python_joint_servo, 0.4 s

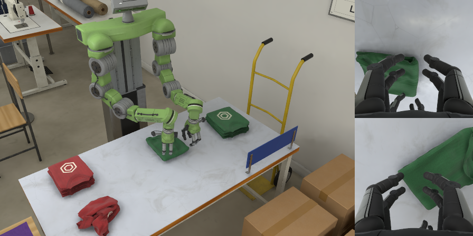R joints -23 -14 61 59 123 150 -5, 422 -34 67, -15 2 -99, -83 54 14, 40, tips 19 -28 147, 18 28 147, -18 28 147, -18 -28 147. L joints -11 -17 66 57 119 151 -52, 445 118 75, -14 0 -99, 99 -2 -14, 40, tips 18 28 147, 18 -28 147, -18 -28 146, -18 28 146. Torso joints 731. Base. Camera 1675 -876 1322, -66 49 -57, 59 80 -1
right.servo_j([-0.394, -0.243, 1.067, 1.025, 2.146, 2.620, -0.081])
right.gripper.move(0.040)
right.move_thumb(0.019, -0.028, 0.147)
right.move_index(0.018, 0.028, 0.147)
right.move_middle(-0.018, 0.028, 0.147)
right.move_ring(-0.018, -0.028, 0.147)
left.servo_j([-0.199, -0.290, 1.152, 0.992, 2.073, 2.636, -0.906])
left.gripper.move(0.040)
left.move_thumb(0.018, 0.028, 0.147)
left.move_index(0.018, -0.028, 0.147)
left.move_middle(-0.018, -0.028, 0.146)
left.move_ring(-0.018, 0.028, 0.146)
torso.move(0.731)
base.move(0.000, 0.000, 0.000)

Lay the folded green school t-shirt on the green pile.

right.servo_j([-0.378, -0.201, 1.067, 0.931, 2.194, 2.557, -0.336])
right.move_thumb(0.019, -0.029, 0.146)
left.servo_j([-0.244, -0.235, 1.082, 0.975, 2.098, 2.618, -0.852])
left.move_index(0.018, -0.028, 0.146)
